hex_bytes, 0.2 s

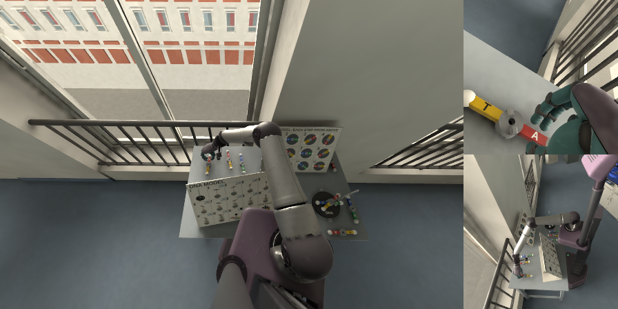R -147 891 493, 0 100 -9, -100 1 7, 21, tips 15 29 124, 24 65 125, 6 65 125, -10 40 66, -22 39 60. Base. Camera 921, 0 86 51, 100 0 0

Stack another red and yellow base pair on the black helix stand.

7FB7FF8477E98077E7C68800800800800800800800800800800800800800800800800800800
